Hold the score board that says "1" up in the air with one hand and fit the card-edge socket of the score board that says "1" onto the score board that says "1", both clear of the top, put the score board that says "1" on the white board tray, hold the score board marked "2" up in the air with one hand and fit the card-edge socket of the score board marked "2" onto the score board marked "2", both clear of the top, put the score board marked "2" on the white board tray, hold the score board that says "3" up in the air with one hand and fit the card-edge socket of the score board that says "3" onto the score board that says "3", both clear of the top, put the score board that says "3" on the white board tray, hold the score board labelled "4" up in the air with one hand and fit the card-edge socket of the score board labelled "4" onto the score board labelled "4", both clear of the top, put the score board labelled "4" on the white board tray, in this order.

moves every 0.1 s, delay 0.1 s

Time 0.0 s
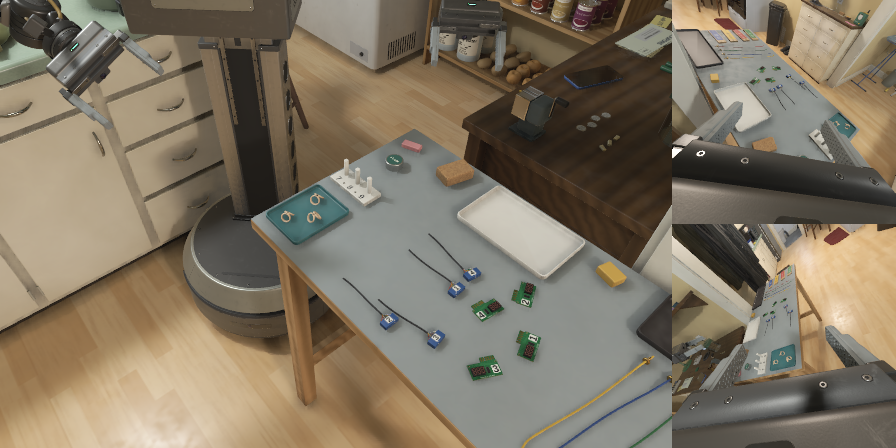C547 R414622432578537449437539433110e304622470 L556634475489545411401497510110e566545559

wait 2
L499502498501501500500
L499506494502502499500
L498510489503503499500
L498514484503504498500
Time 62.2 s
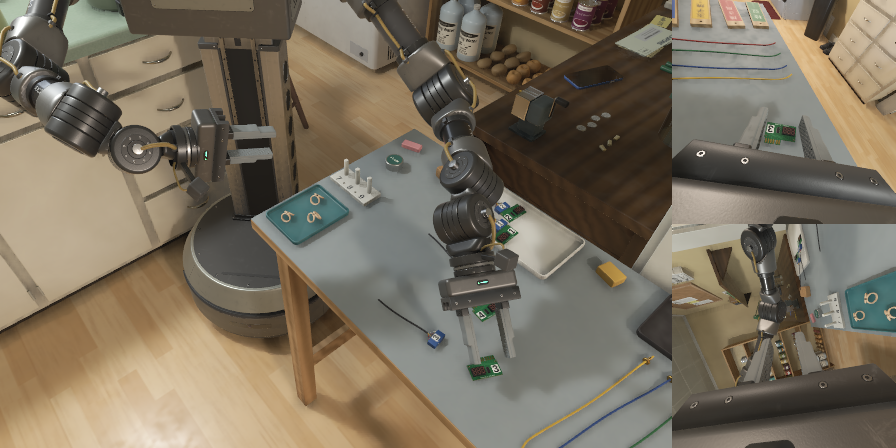C547 R468641427588525539477597490032e364622448 L554685350516555418402500481044e548649471

L499504500
L498508500
L498510500
L498513500
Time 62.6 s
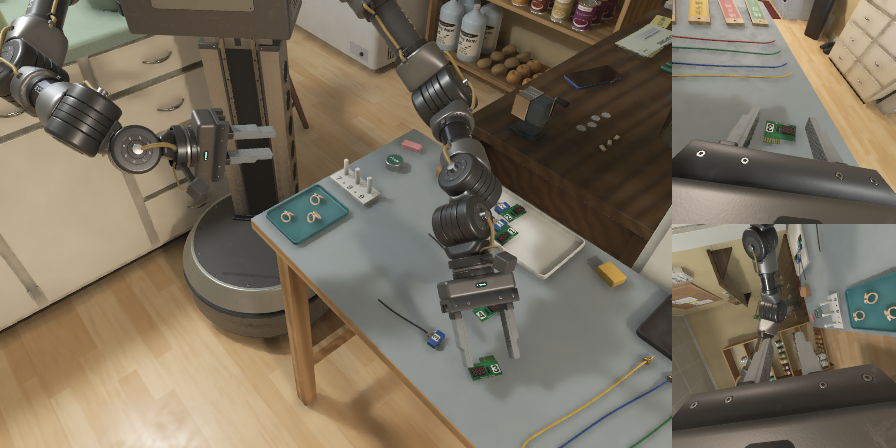C547 R468641427588525539477597490032e364622448 L553687350516556418402500481063e547650471

L499514500
L499512500
L500509500
L500506500
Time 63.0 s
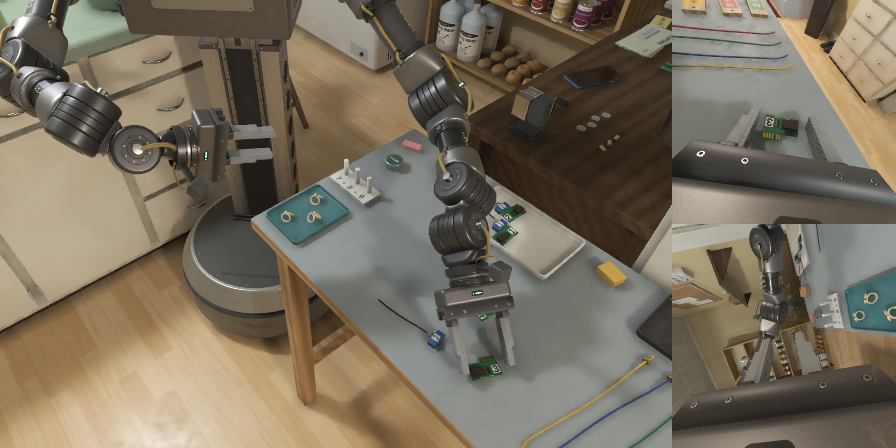C547 R468641427588525539477597490032e364622448 L553692350516555418402500481063e545651471

L500504500
hold
hold
hold
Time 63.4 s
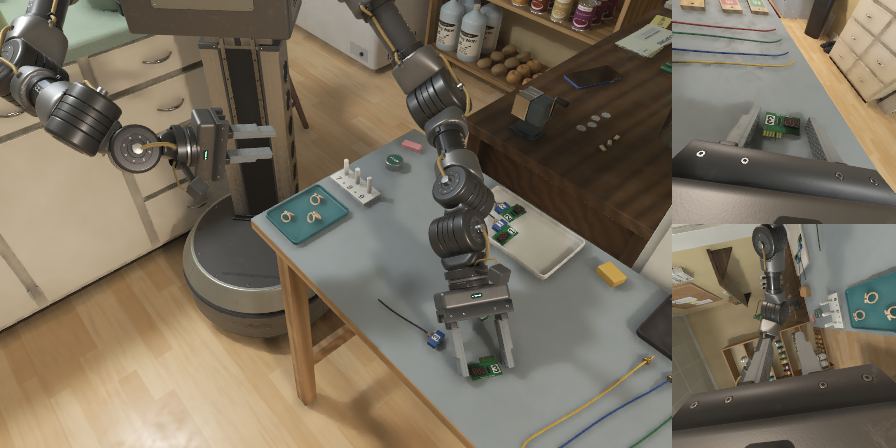C547 R468641427588525539477597490032e364622448 L553693350516555418402500481063e545652471

L500501500500500500460
L500501500500500500460
L500501500500500500460
L500499500500501500460
L499490500500502501490
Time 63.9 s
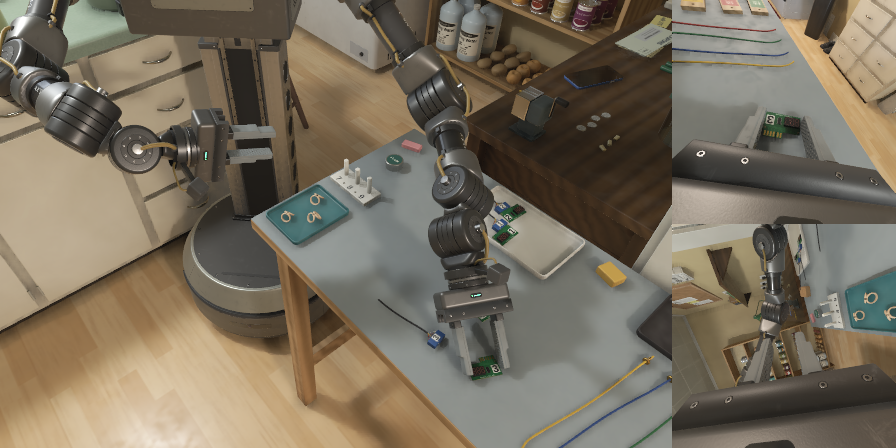C547 R468641427588525539477597490032e364622448 L553693350516555418402500481049e545652471

L497479502500504501490
L492467510499508501490
L485464520498513501500
L476463532497517502500e528495531
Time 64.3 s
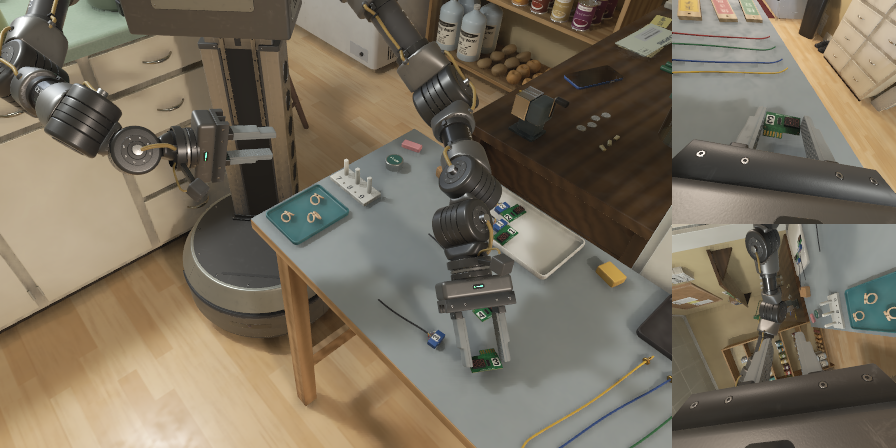C547 R468641427588525539477597490032e364622448 L551685352509554416401499488049e552649476

L470466539496519502500
L466469544496520502500
L464472546497520502500
L463474546497520502500
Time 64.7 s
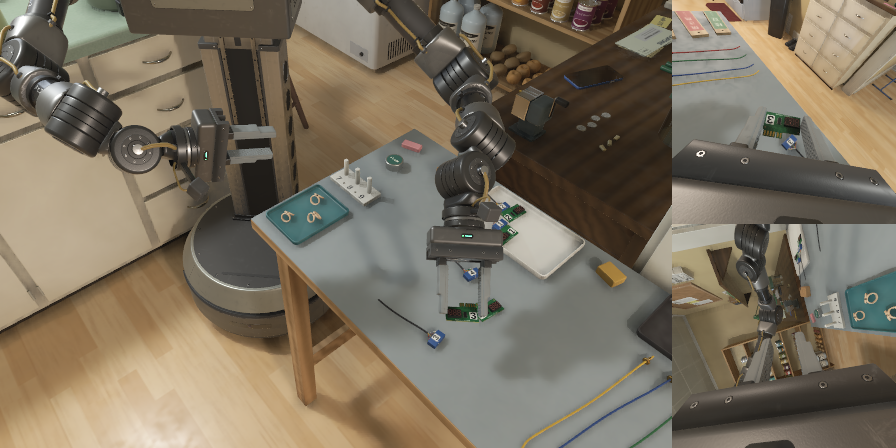C547 R468641427588525539477597490032e364622448 L541673366490550414401497510049e561647487

L462476547497520502500
L461478548496521503500
L460479548496520503500e517487529
L459480548497520503500e515488526
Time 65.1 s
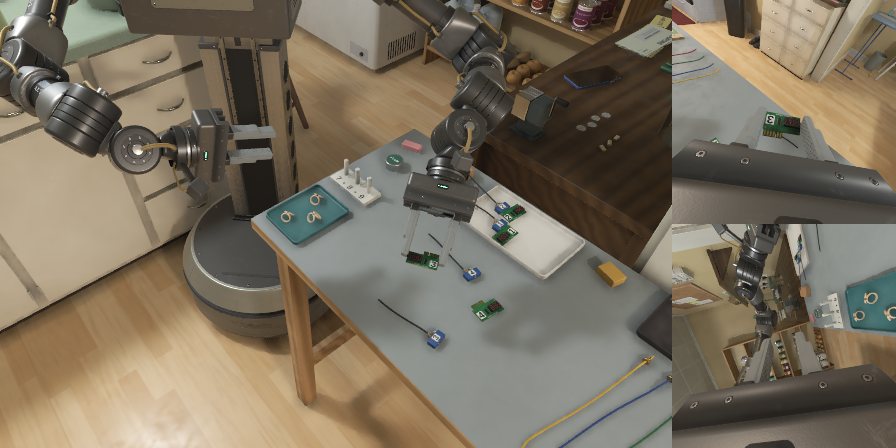C547 R468641427588525539477597490032e364622448 L526663384466546418407496536049e571641500

L458480548497520502500
L458481547497521502500
L457481547496521502500
L456482547496520502500
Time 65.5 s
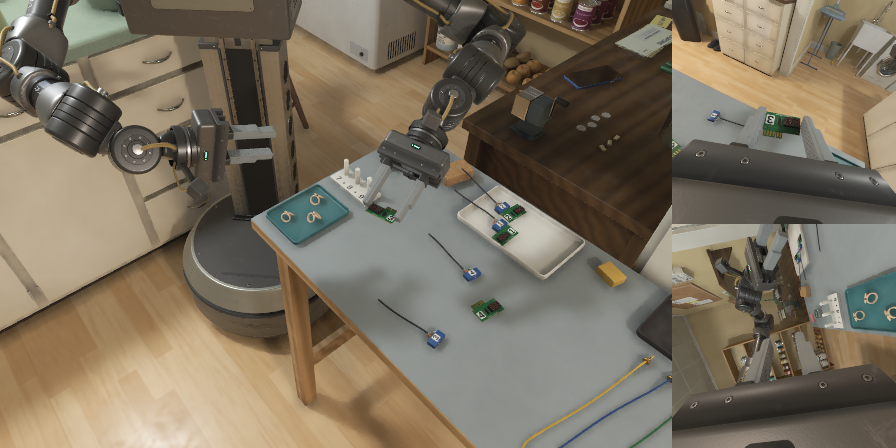C547 R468641427588525539477597490032e364622448 L508654406442541430422496562049e577635510

L454481546496520503500
L451481543497520503500
L450482538497520502500
L453483529497518502500
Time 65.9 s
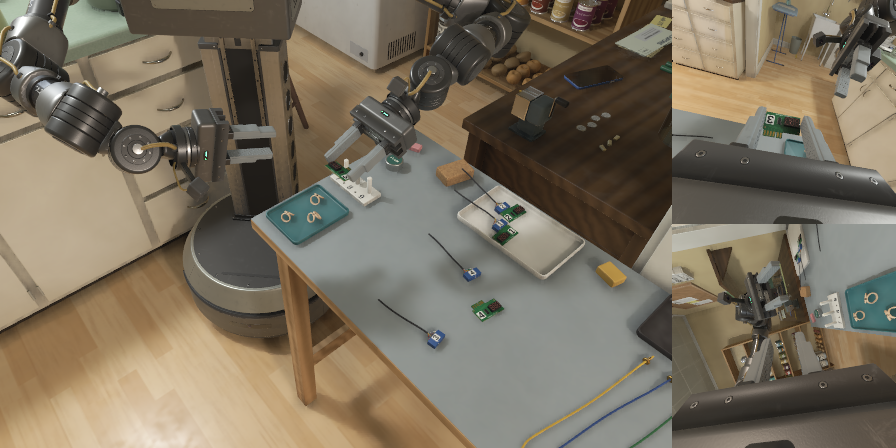C547 R468641427588525539477597490032e364622448 L493648421426536444439497579049e578633512

L457485519497516502500
L466488508498511502500
L475492500498507501500
L487496498499504500500
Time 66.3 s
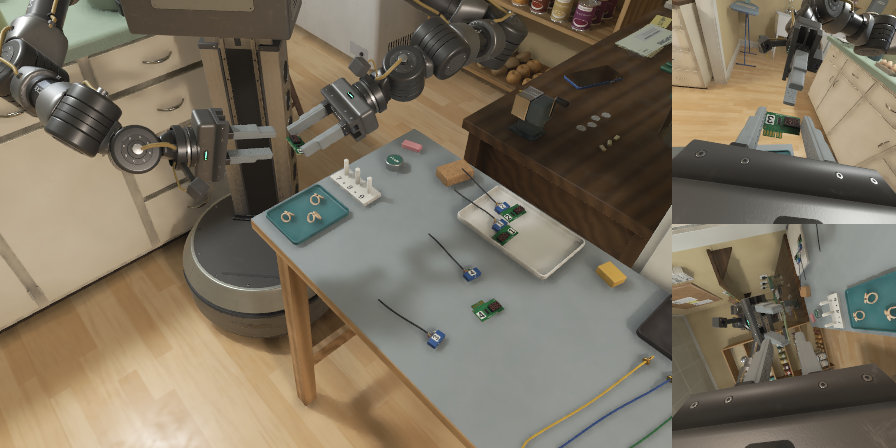C547 R468641427588525539477597490032e364622448 L476642430415533459456499590049e575636503

hold
hold
hold
L496498498500499500500
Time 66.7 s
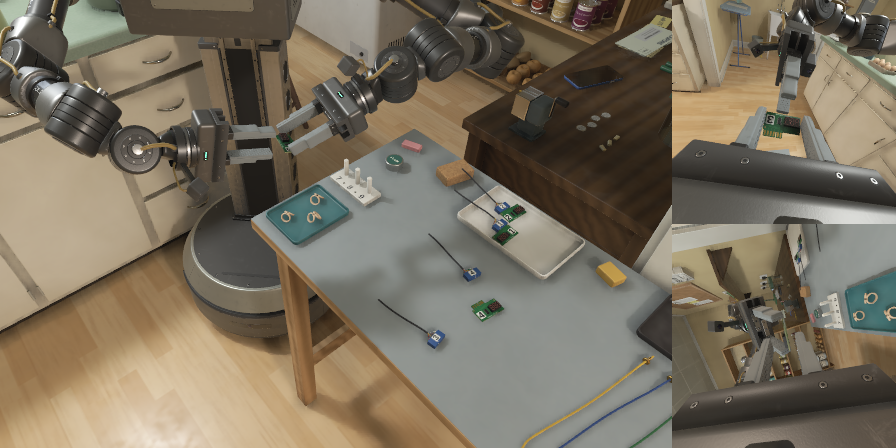C547 R468641427588525539477597490032e364622448 L473641430413532462460500591049e573637500

L492497497499499500500
L488496495498499501500
L487497495
L488496495499499500500
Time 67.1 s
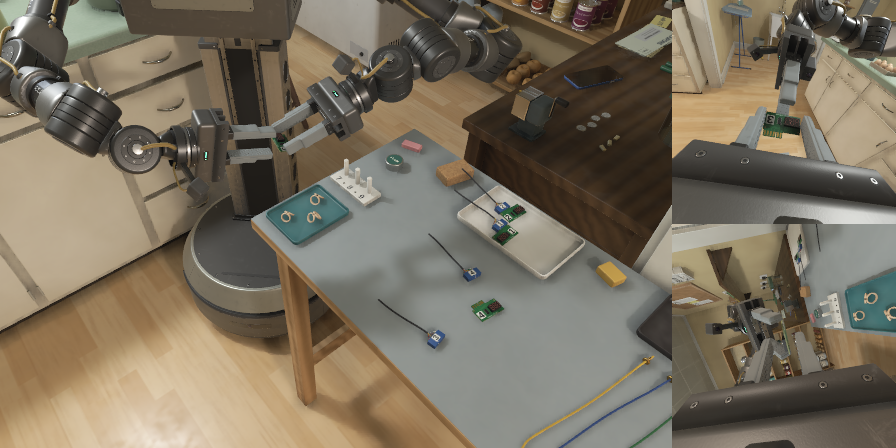C547 R468641427588525539477597490032e364622448 L470640428414531461459501591049e571639497

L491497496
L495498497
hold
hold
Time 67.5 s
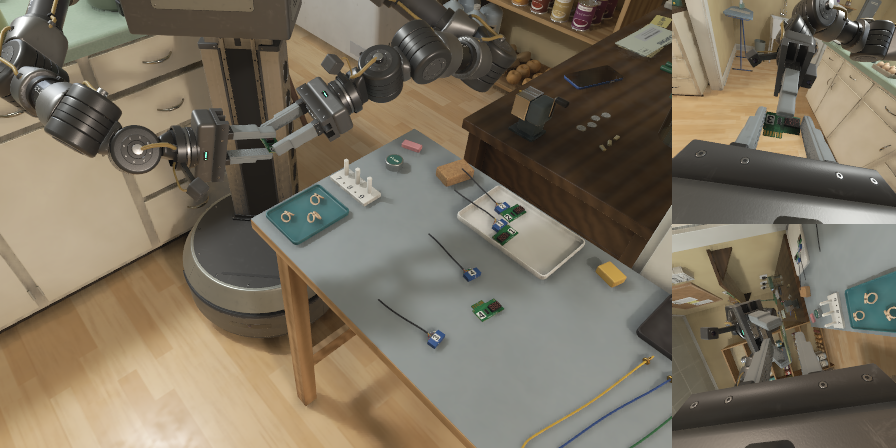C547 R468641427588525539477597490032e364622448 L466639427414531459458502591049e568641493

hold
R500500500500500500468
hold
hold
hold
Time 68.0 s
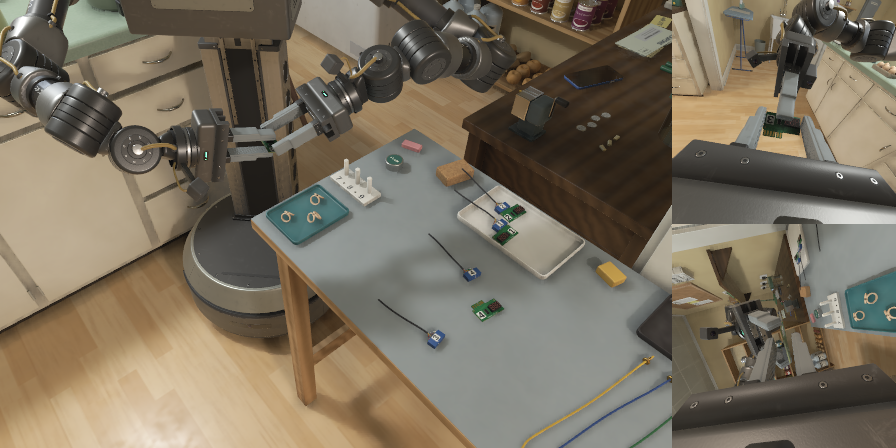C547 R468641427588525539477597490016e364622448 L466639427414531460458501591049e568641493

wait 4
L499500500500500500521
hold
hold
hold
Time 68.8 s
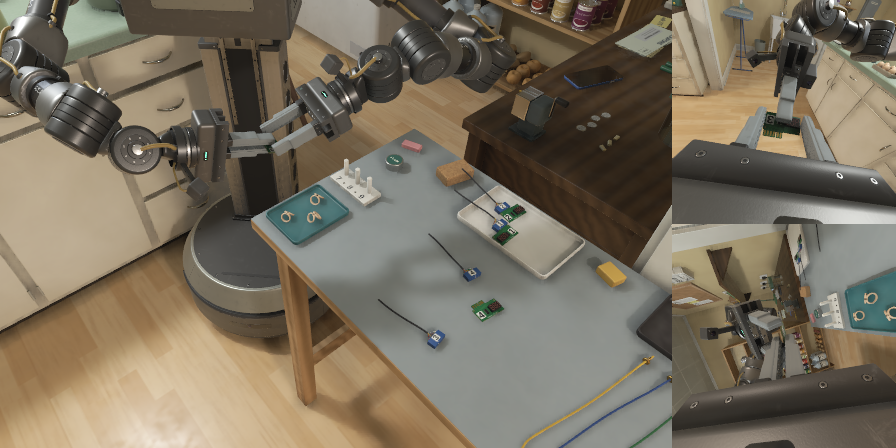C547 R468641427588525539477597490006e364622448 L466639427414531460458501591051e568641493

hold
hold
L505501503
L514503507
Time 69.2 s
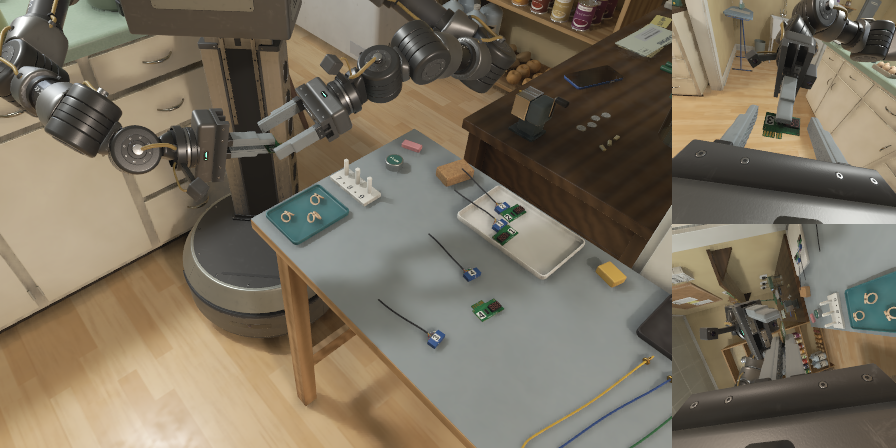C547 R468641427588525539477597490006e364622448 L466639427414531460458501591070e568641493

L525508508501497500500
L533514504502491500500
L537519495502485500500
L538522485503481500500e506502533
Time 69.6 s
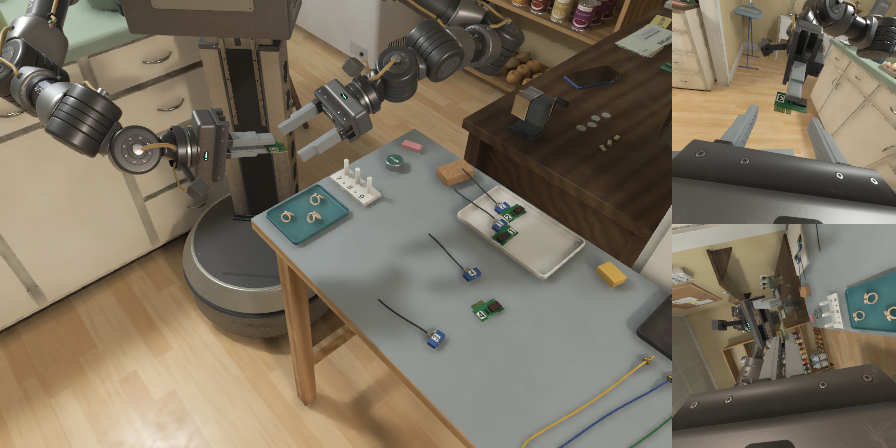C547 R468641427588525539477597490006e364622448 L479644428419532451449500586070e575637507

L538524476503479500500e499509524
L535523471503479500500e494514514
L532522470503479499500
L530520469504479499500
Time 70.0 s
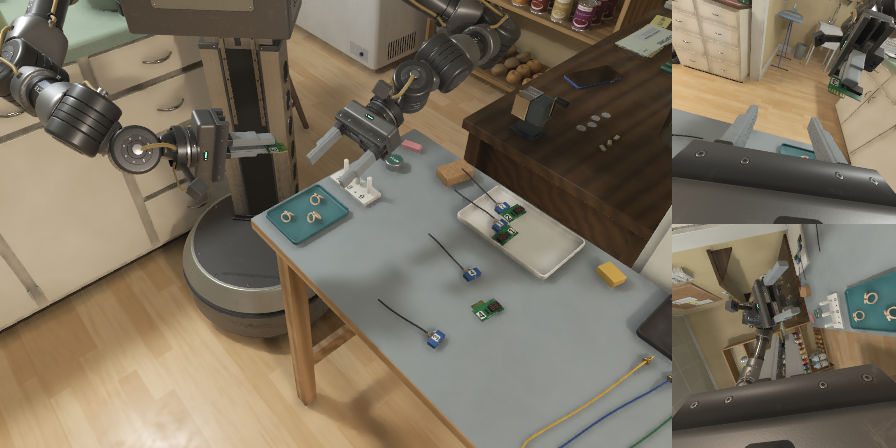C547 R468641427588525539477597490006e364622448 L491652419433534434429497570070e575640513

L528519469504479499500
L526517468503479500500
L525515469503479500500
L525515470503479499500
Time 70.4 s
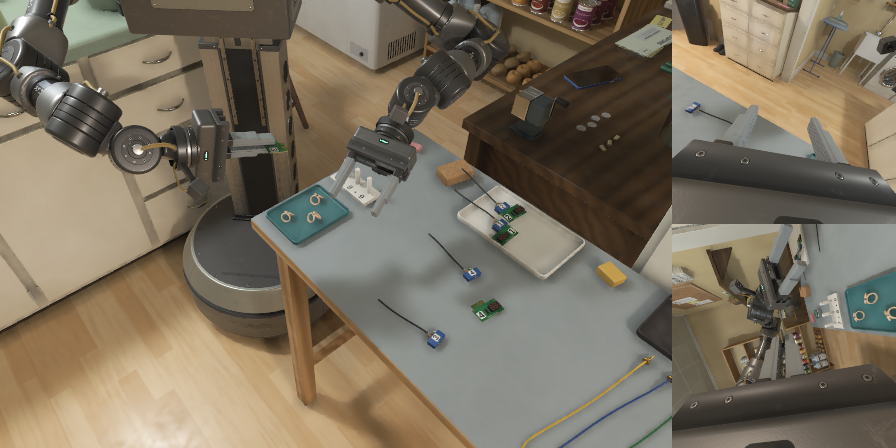C547 R468641427588525539477597490006e364622448 L502660406454538420412494548070e571646513

L524513470503479499500
L522512471504479500500
L522511471504479500500
L521511472503479499500
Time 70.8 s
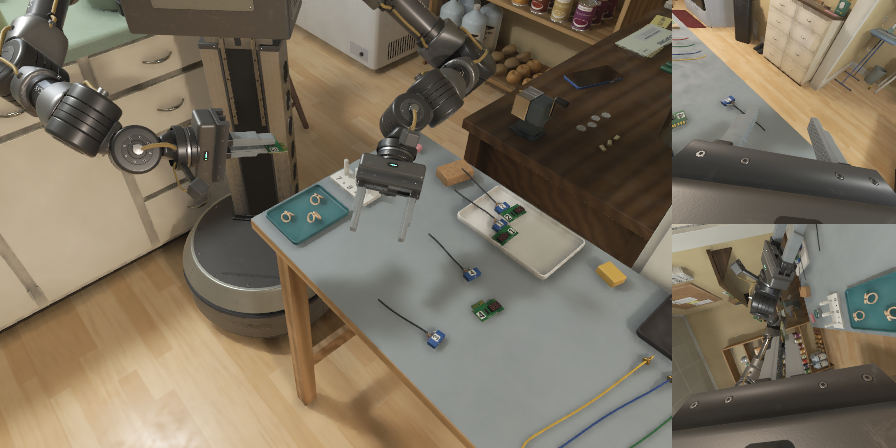C547 R468641427588525539477597490006e364622448 L512665395478543412402493521070e564654507

L521511472503479499500
L519510473503479499500
L519509473503479499500
L518509475503479500500
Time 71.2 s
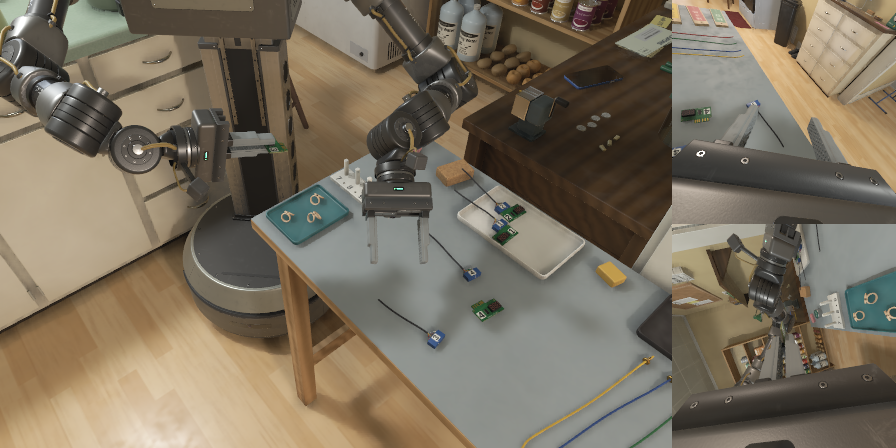C547 R468641427588525539477597490006e364622448 L521670384504547412401493492070e555661499

L517509476503479500500
L517509476504479500500
L516510477504479499500
L516510478503479499500
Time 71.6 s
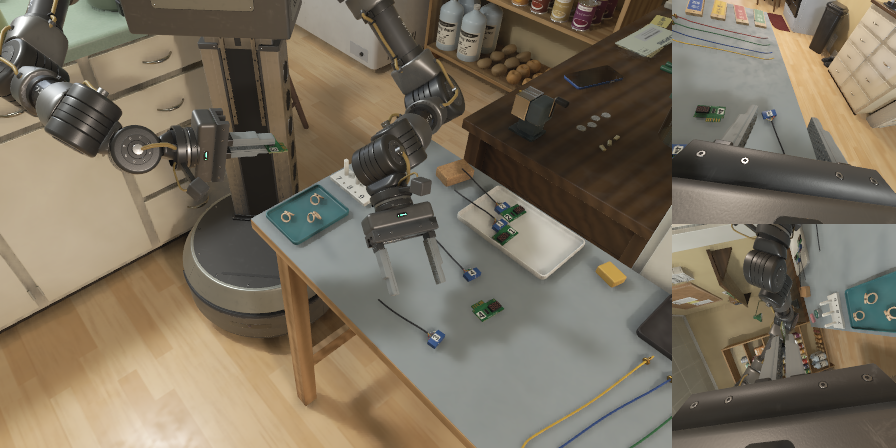C547 R468641427588525539477597490006e364622448 L528674374528551419407494464070e546663489

L516512480503479499500
L515514482503479499500
L512515486503481499500
L508515491503483499500
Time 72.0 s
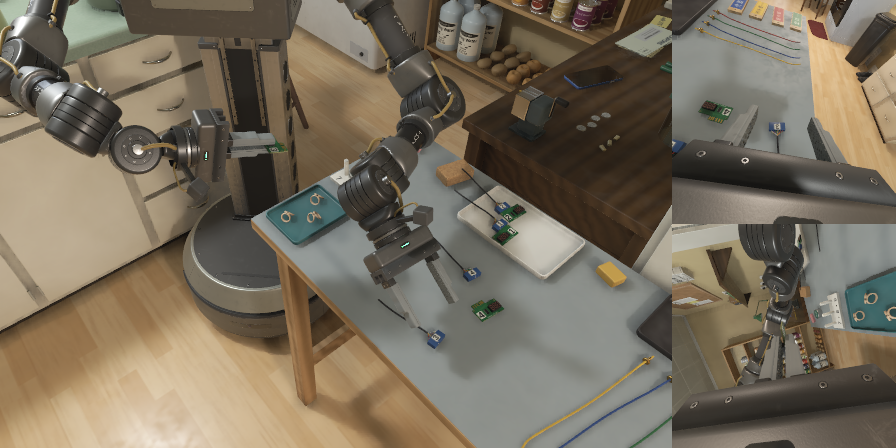C547 R468641427588525539477597490006e364622448 L535681366553554434423498436070e541654470

L504515495502487500500
L502513498501490500500
L501509500501494500500
hold
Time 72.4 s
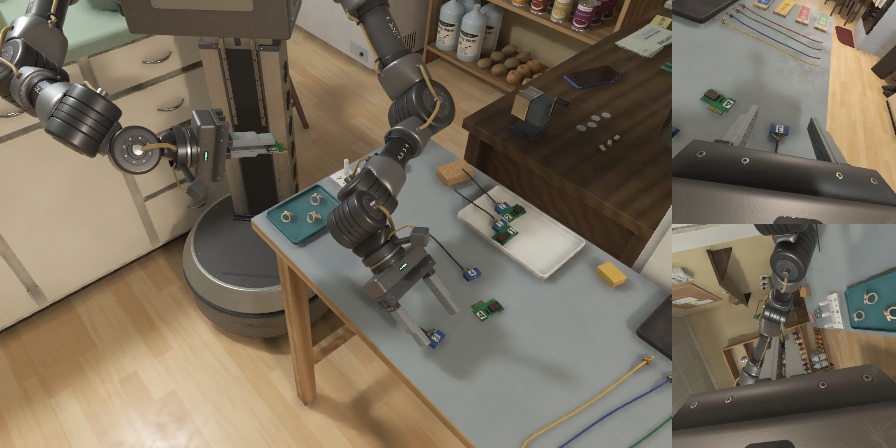C547 R468641427588525539477597490006e364622448 L536686364562555444433500426070e535652463

L500501501
hold
hold
L500504500500501500473
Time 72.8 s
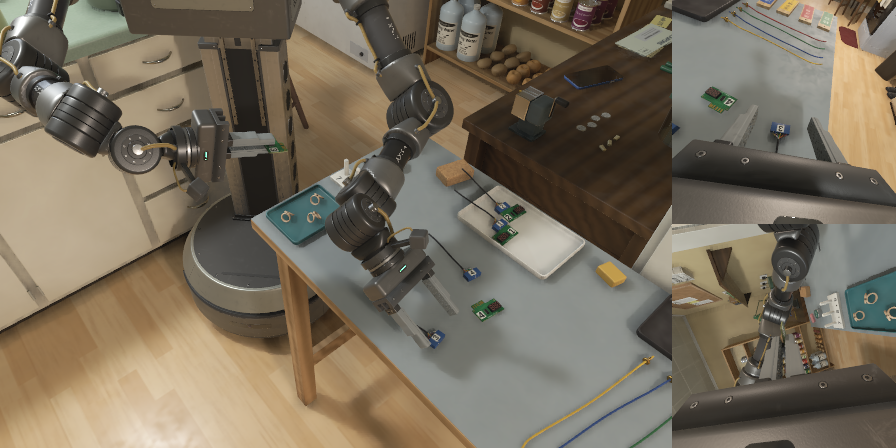C547 R468641427588525539477597490006e364622448 L536686364562556445433500425070e535652463

L500508500
L499512500
L499512500
L500510500
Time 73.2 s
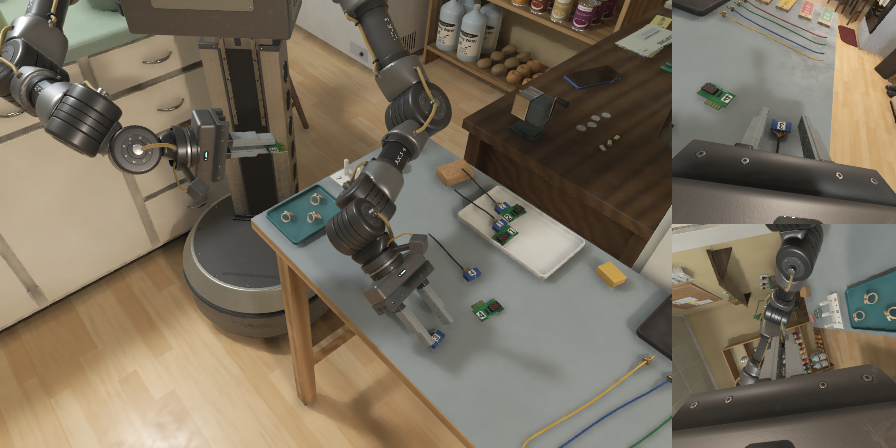C547 R468641427588525539477597490006e364622448 L536690364562556444433500426043e533654464

L500507500
L500505500
hold
L500501500
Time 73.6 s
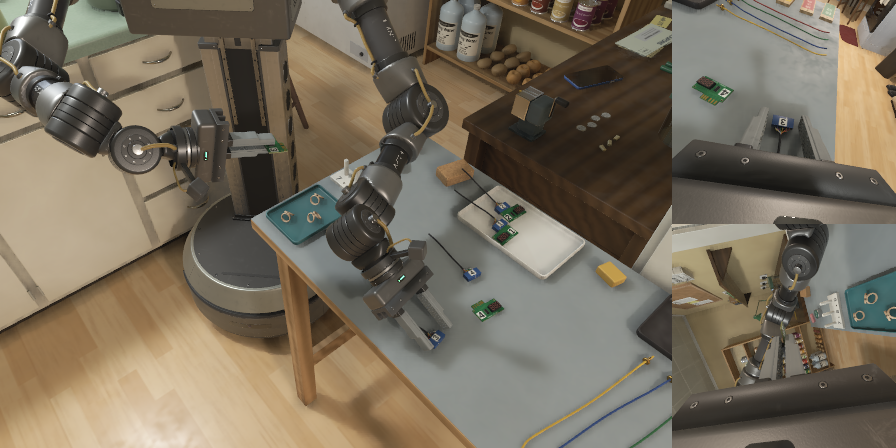C547 R468641427588525539477597490006e364622448 L536693364562556444433500426043e533654464

hold
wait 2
L500500500500501499460
L500500500500501499460
L500500500500500500460
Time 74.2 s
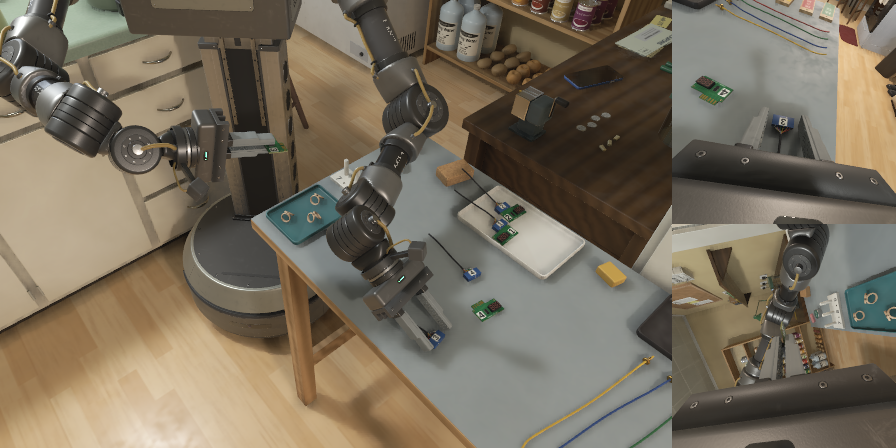C547 R468641427588525539477597490006e364622448 L536693364562555444432500426035e533655464

L499500500500500500470
hold
L500499500
L500494500
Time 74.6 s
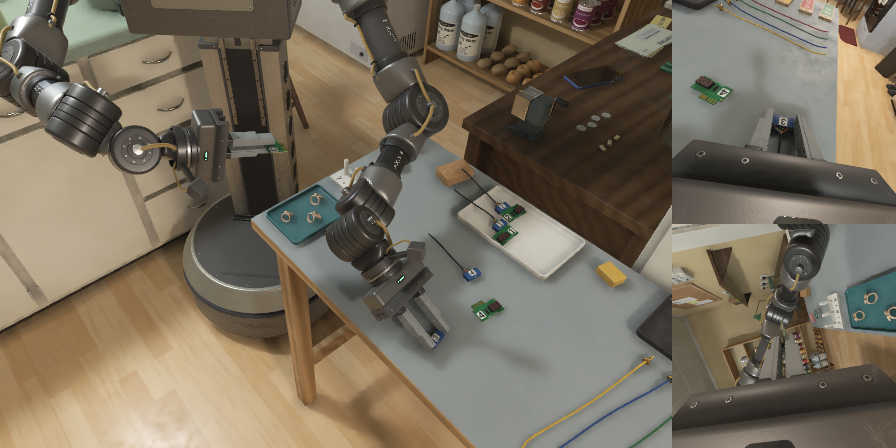C547 R468641427588525539477597490006e364622448 L536693364562555444432500426029e533654464

L500485501
L499478501499504501500
L498477501498510501500e515502513
L495480505497515500500e518508523
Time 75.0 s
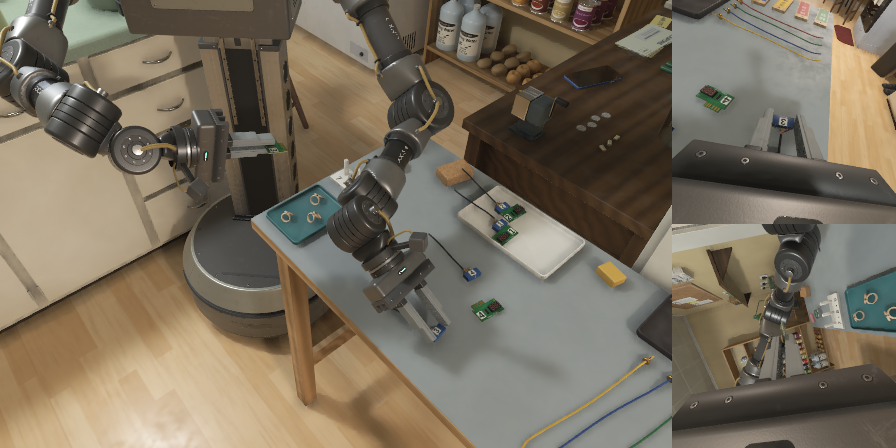C547 R468641427588525539477597490006e364622448 L535686364557555440428499431029e537654466

L492481510497518500500e521511530
L490483515497520500500
L488484518497521500500
L487487520496521501500
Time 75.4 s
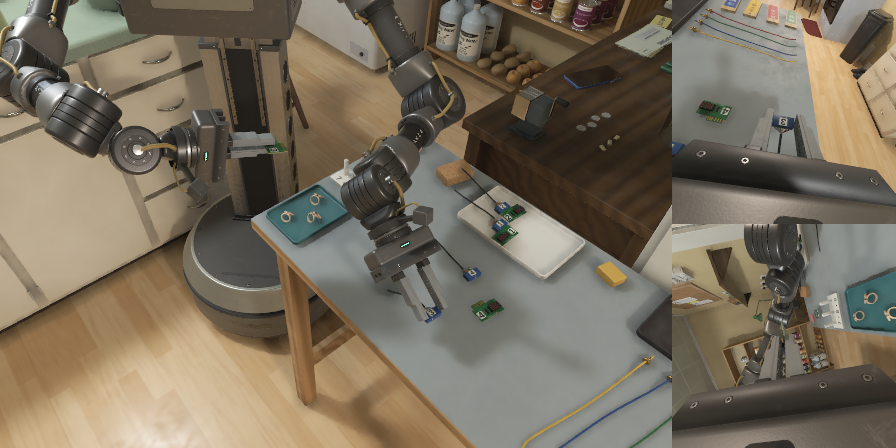C547 R468641427588525539477597490006e364622448 L532679370539553425412497452029e545659479

L486488521496521501500
L486490523496521501500
L485490524497521500500
L484491524497520500500
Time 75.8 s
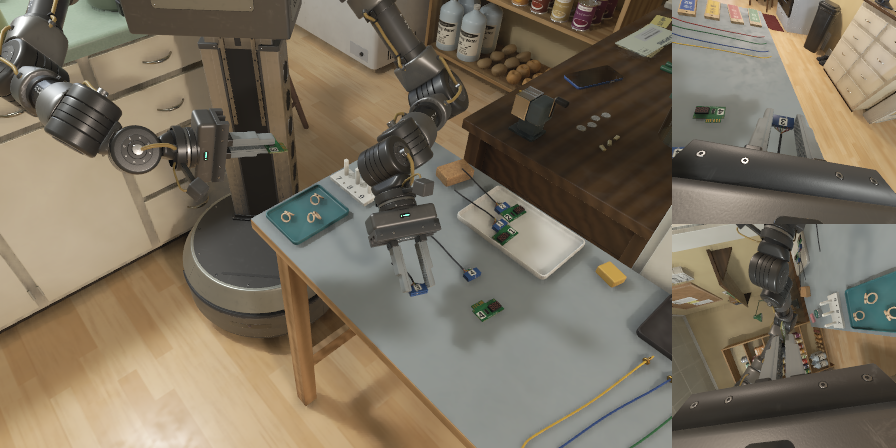C547 R468641427588525539477597490006e364622448 L527675377519549415403494476029e549663491

L483491525497520501500
L483492526497521501500
L482491527497521501500
L481490528497521501500
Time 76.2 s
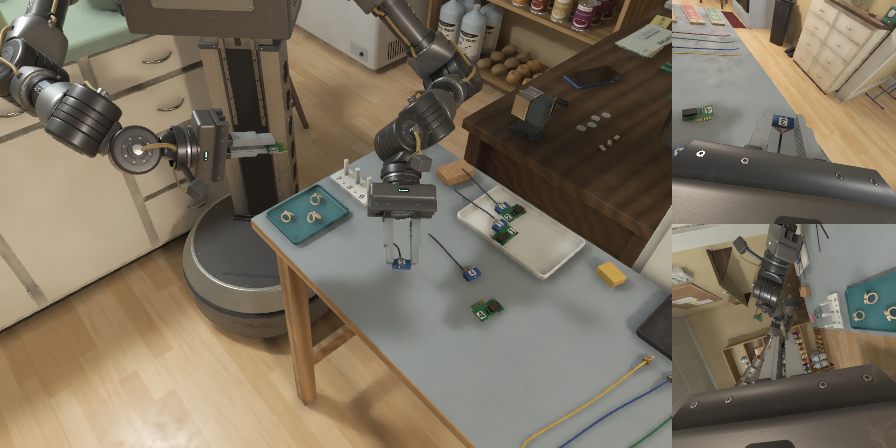C547 R468641427588525539477597490006e364622448 L520671388494545411400494504029e557660503

L480489528498521501500
L481488528498521501500
L480488529497521501500
L479487530497521501500e517480517
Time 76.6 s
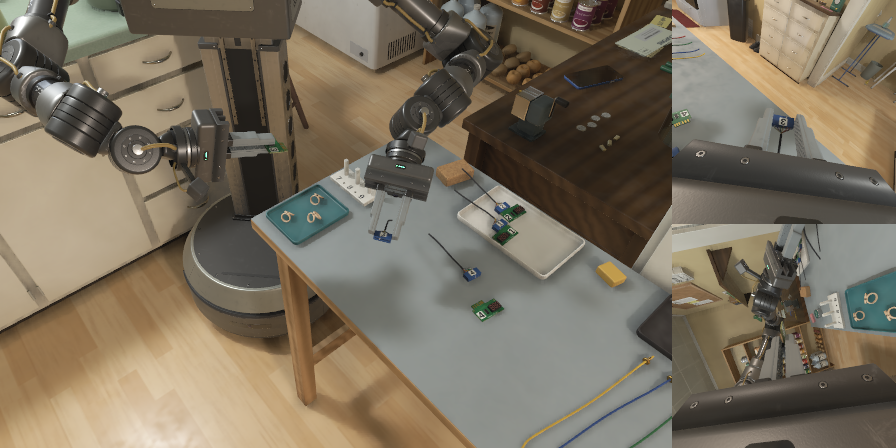C547 R468641427588525539477597490006e364622448 L513666399469542415405494532029e568650511

L478486531496521501500
L478484530497521500500
L477484531497521500500
L475481531497521501500
